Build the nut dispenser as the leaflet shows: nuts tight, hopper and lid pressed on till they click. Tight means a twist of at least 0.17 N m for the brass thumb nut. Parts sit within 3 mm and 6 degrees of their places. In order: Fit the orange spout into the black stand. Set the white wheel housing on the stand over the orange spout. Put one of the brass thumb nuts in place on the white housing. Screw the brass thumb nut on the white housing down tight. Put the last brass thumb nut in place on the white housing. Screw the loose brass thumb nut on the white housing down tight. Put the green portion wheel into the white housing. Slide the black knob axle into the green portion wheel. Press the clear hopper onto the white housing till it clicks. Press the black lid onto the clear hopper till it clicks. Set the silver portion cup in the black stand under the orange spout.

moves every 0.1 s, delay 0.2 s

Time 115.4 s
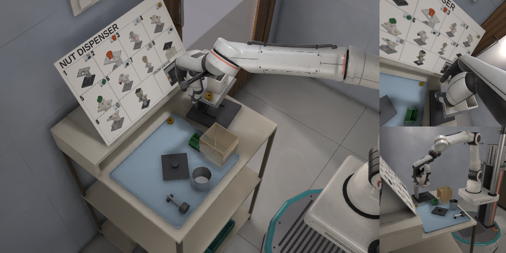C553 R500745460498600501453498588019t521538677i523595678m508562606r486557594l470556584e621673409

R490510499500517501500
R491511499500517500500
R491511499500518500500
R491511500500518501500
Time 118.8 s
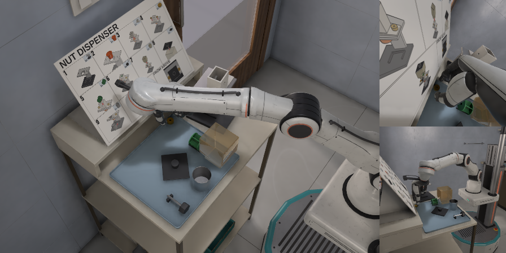C553 R484772460495600507563498578028t521532677i529601678m503562606r486557594l470556584e573711413

hold
Ri498500500
hold
Ri497500500
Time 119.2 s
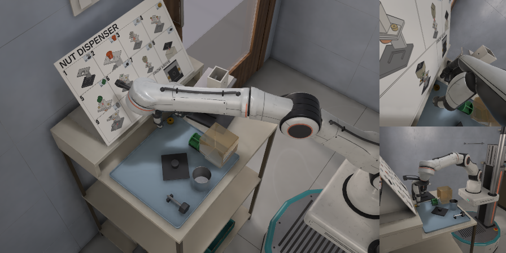C553 R484772460495600507563498578043t521522677i530611678m502562606r486557594l470556584e573711413

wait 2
Rt500506500i496498500
Rt500511500i496492500
Rt500513500i496490500
Rt500511500i498490500m500501501
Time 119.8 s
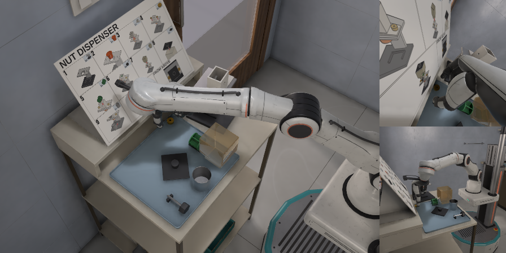C553 R484772460495600507563498578043t521523677i527612678m502562605r486557594l470556584e573711413

Rt500504500i498489500
Rt500503499i498488499
Rt500501500i498488499
Rt500502500i499497499m501502502r500500499
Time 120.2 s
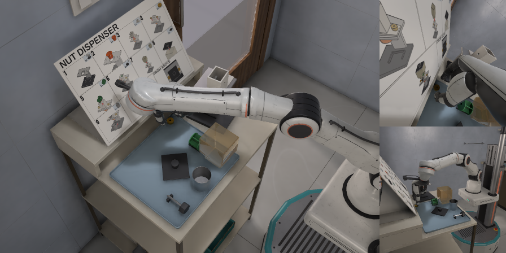C553 R484772460495600507563498578026t521536677i525607679m502560603r486557594l470556584e573711413

Rt500499500i499499499m501502503r501500500
Rt500501500i499493499
Ri499490500
Rm500502502
Ri499498500
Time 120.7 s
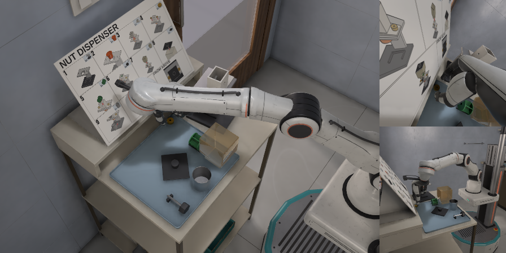C553 R484772460495600507563498578023t521538677i525605678m503560603r487557594l470555584e573711413

Rt500504499i499496499m500502501r500500499
Rt500499500i499495499m500502503r499500500
Ri499490499
Rt500501500i499498500m500502502
Rt500506499i499495499m500502499r500500497l500501498
Rt501510498i500491498m500500496r500500496l501501496
Rm500500495r500500496
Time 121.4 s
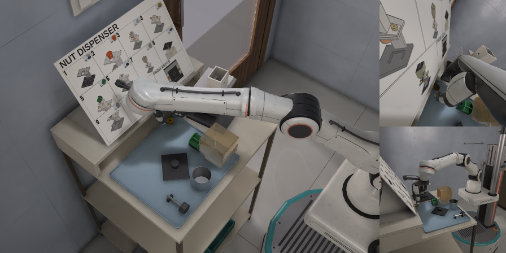C553 R484772460495600507563498578022t521539676i525605678m503560603r486557594l470555584e573711413

Rm500500495r500500496l501501496
Rt499491502i498503501m500502507r500500504l500499504
Ri498502501
hold
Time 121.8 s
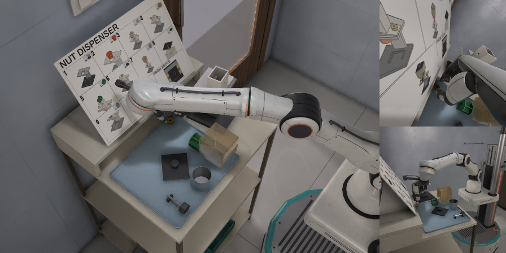C553 R484772460495600507563498578009t522548675i525596677m503560597r486557588l470557579e573711413

Rt500497500i498498500
hold
Ri499497500
Ri499493500
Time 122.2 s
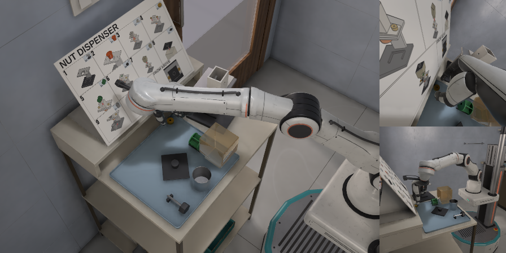C553 R484772460495600507563498578023t521538676i525605679m503559603r486557594l470555585e573711413

Rt500501500i499499499
Rt500505499i499495499m499502500r500500498l501500498
Rt501509498i500491498m500501497r500500496l501501496
Rt501509498i500490498m500499495r500500496
Ri500493499m500500495r500500496l501501496
Ri499496500m500500495r500500496l501501497
Ri499497500m500500496r500501496l501501497
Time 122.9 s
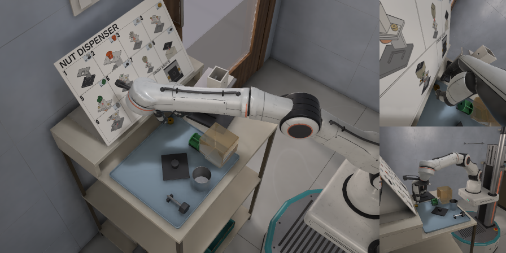C553 R484772460495600507563498578012t522546675i525598677m503560599r486557590l470556581e573711413

Rt499490502i498503501m499502509r500500506l500499506
Ri498501501
hold
Ri499497500
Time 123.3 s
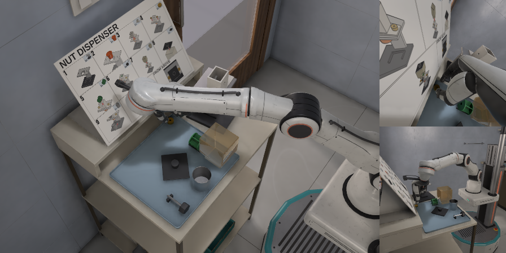C553 R484772460495600507563498578010t522546675i524596677m503559596r486557588l470557579e573711413

Ri499495499m500503504
hold
Ri498496499
hold
Ri499497500
Ri499497500m499502503
Rt500502500i499498500r500500499l500500499
Rt500506499i499494499m499502499r500500496l500500497
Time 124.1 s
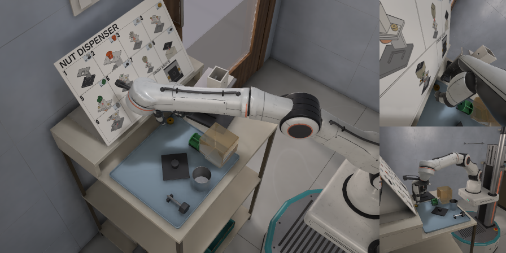C553 R484772460495600507563498578022t521538676i525603679m502560602r486557594l470556585e573711413

Rt501509498i500491498m500501497l501500496
Ri500491498m500499495r500500496l501501496
Ri499493499m500500495r500500496l501501496
Rt500502500m500500495r500500496l501501497
Ri499497500m500500496r500501496l501501497
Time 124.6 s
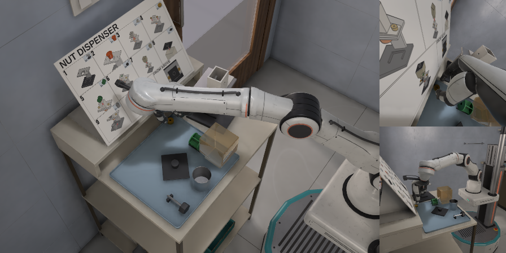C553 R484772460495600507563498578011t522546675i526597677m502559599r486557590l470556581e573711413

Rt499491502i498503501m499502510r500500507l500498506
Rt499491502i498506501l500498507
Rt499492502i500500501m499503508r500500503l500499502
Rm499502504r500500501l500500502
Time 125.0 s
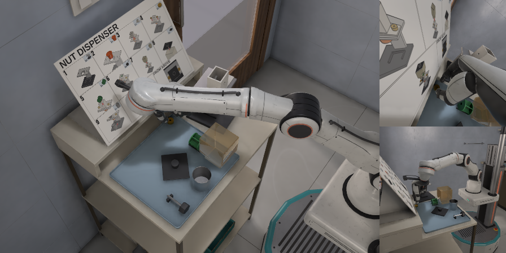C553 R484772460495600507563498578014t522543676i525598678m502559599r486557590l470556581e573711413

Rt500499500
Rm500501503
Ri499494499m500502503r499500501
Rm500501502l501500500
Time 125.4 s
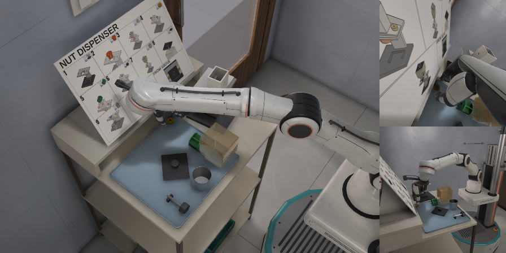C553 R484772460495600507563498578021t521538677i526601679m501559602r485557594l469555585e573711413

hold
Rm500502503
Rm500501502
Rm500502502
Rm500502503
R502495500m500501502
R503486500i500495500m500502502
R505475499m500503503
R509468497m500502502
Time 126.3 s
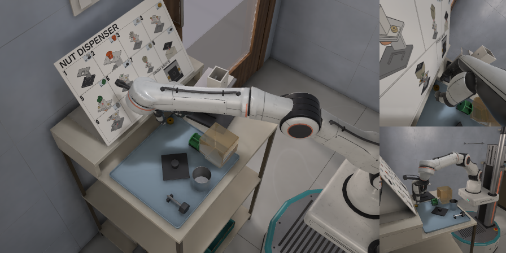C553 R484771460495600507563498578020t521538677i526601679m501559602r485557594l469555585e573710413

R514464495
R519461493
R522461492m500502503r499500500
R522462492m500501502
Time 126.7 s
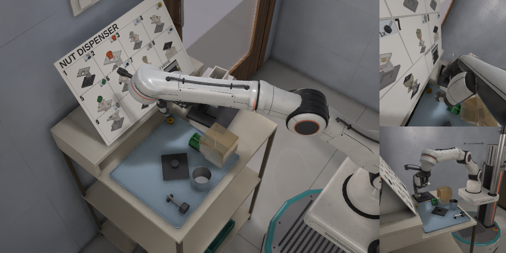C553 R488756458494600507563499578021t521538677i527601679m501559602r485557594l469555585e576706412

R520467493
R517472494
R515477495i499495499
R512482497m500502503
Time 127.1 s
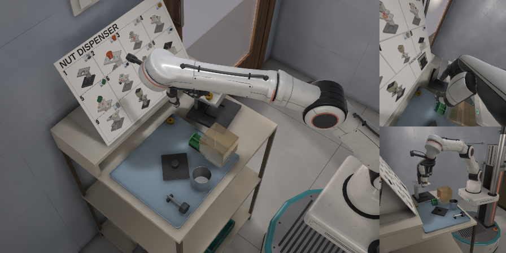C553 R497739455494600507563499578020t521538677i527601679m501559602r484557594l469555585e586695410

R509488498m500502502
R505494499
Rm500502503
Rm500501502
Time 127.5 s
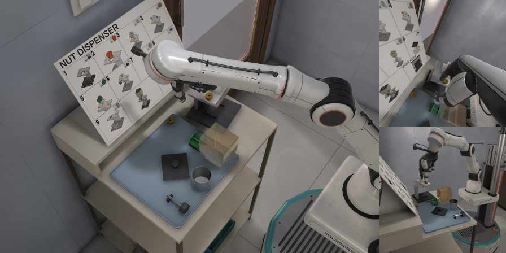C553 R500734454494600507563499578020t521538677i527600679m501559602r484557594l469555585e588692410

Rm500502502
Rm500502503
Rm500501502
Rm500502502
Rt500499500i499497500m498501502
Rt500491502i501506502m498501509r500500502
Rt501479503i501520503m501507535r500498521l502496510
Rt501463501i503533501m500543565r498524562l501504543
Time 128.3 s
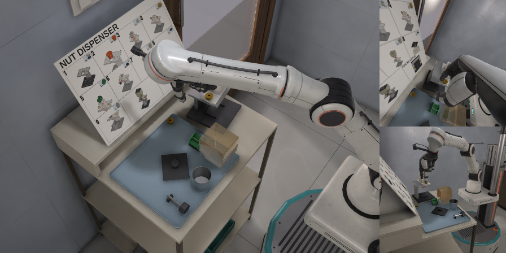C553 R500734454494600507563498578023t521536677i528602680m500558603r484557595l469555585e588693410

Rt501460498i504528499m500582565r497571573l495543566
Ri502515498m497578542r497589550l488582550
Rt500485497i501513497m494548509r499566514l488581515
Rt499493498i499508497m499520499r501525499l496545494
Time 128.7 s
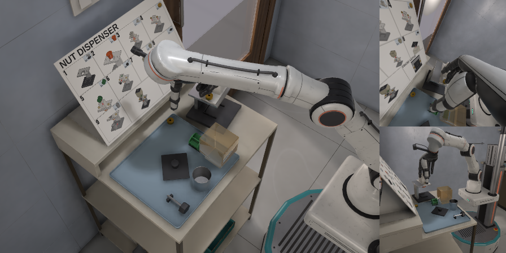C553 R500734454494600507563498578122t522491677i534640680m502629679r481620674l464597654e588693410

Rm498508499r500508498l501515494
Ri498502499m498504499r500504499l502504498
Ri498500500m498503499r501504499
Ri499499501m502503499l501501500
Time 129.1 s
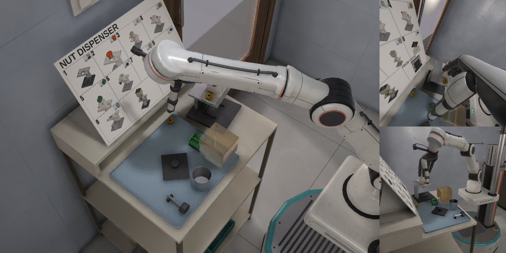C553 R500734454494600507563498578136t521485675i532648677m500647678r481648673l460643648e588693410

Rm503503499r501501500l500502499
Ri499500500m498502500l500503498
Ri497500500m497494501r500495501
Ri495501499m499455490r500460499l501486505
Ri493500499m505423458r503422473l505444502
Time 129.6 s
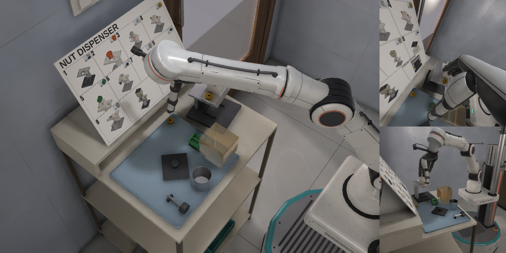C553 R500734454494600506563498578136t521484675i531648677m500647678r482650673l461643648e588693410

Ri494500499m504430438r504422437l509417468
Ri498504498m492467447r502452431l507435434
Ri495514496m493486471r500489456l503475439
Ri498513497m495491488r501499482l499499468
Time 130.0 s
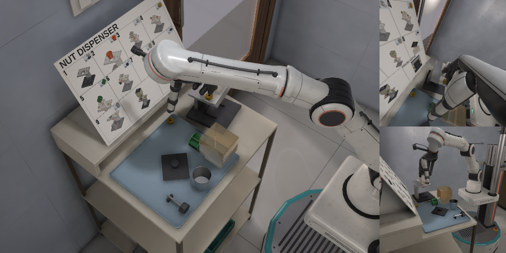C553 R500734454495600506563498578095t521484675i530629682m507573630r484561626l469564633e588693410

Ri498510497m496497494r501500493l501501494
R500500501t500503501i494498499m500500495r501500496l501501497
R498502503t500509502i495491500
R495505505t500511501i496489499
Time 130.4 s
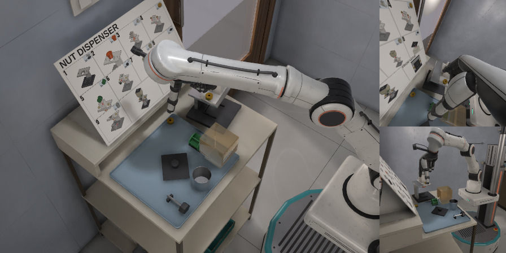C553 R500734454495600506563498578097t521484675i529644678m501561610r485557596l469555586e588693410

R494506507t500512500i498490499
R494505507t500510499i499492499
R494505506t500511500i499488500
R494505506t500513500i499487500
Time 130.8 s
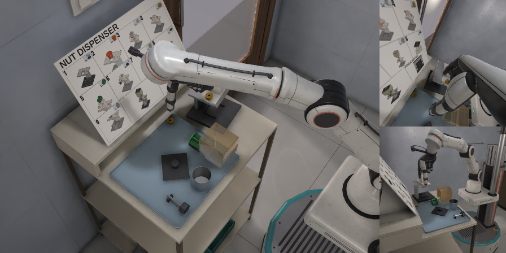C553 R498736456495600506563498578077t521498677i524631678m502562606r486557594l470556585e584697411

R494506506t500513500i499487500
R494505505t500511500i499487500
R494506505500500501500t500510500i499488500
R494507505t500510500i499488500
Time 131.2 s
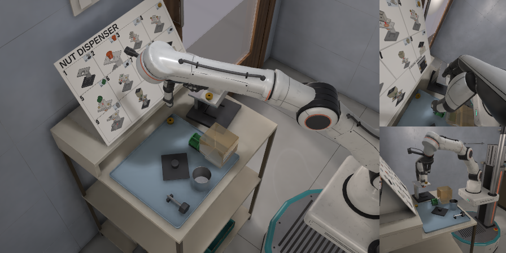C553 R494739459495600506563498578054t521514676i523617678m502561605r486557594l470556585e580701412

R494507504t500510500i499489500
R494507503t500510500i499489500
R495508503t500509500i499489500
R495508503t500510500i499489500
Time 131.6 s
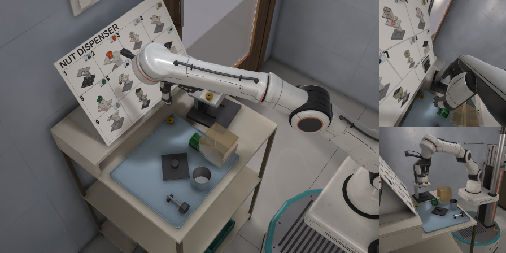C553 R491742460494600506563499578039t521525677i524611678m502560604r486557594l470556585e578704413

R495509502t500503500i499488500
R496509501t500503500i499488499
R496509500t500498500i499491499
R496509499501500501500t500503499i499495498m501503502r500500499l501500499
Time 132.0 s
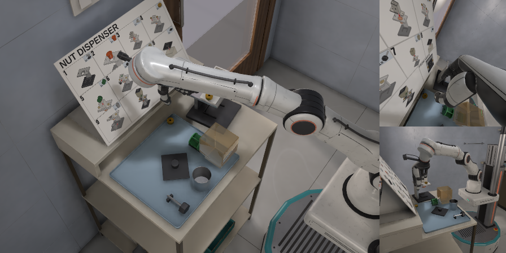C553 R488747461494600506563499578027t521535677i524608679m501559602r486557594l470556585e574709414

R497509499t500502500i499496499m501503503r499500500l501500500
R497509498500500501500i499491500
R497509498i499490500
R497510498t500501500
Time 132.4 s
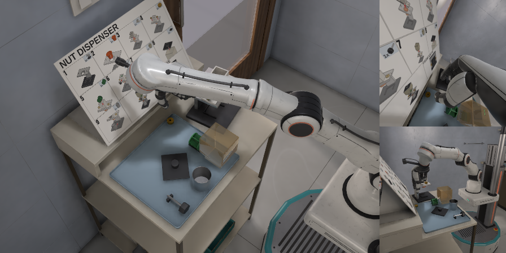C553 R487751461494600507563498578025t521537676i524606678m502559602r485557593l470556584e574710414

R498510498i499498499
R498510497t500505499i499495499m500503501r500500498l500500498
R499509498t500501500i499497500m500503503r501500500l501500500
R499509498t500499500i499490500l501500500
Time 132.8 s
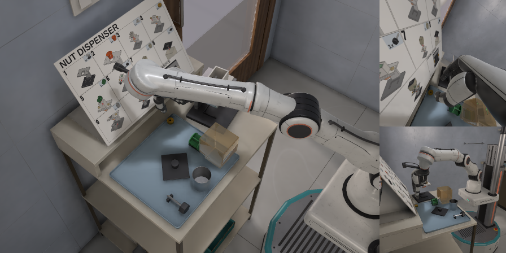C553 R485756460494600507563499577024t521538677i524606678m502559602r485557594l470556585e573711413

R499509498500500501500i499489500m500502504r500500501
R499510498
R499510499t500502500i499497499m500502503
R499510499t500498500i499498499m500503504
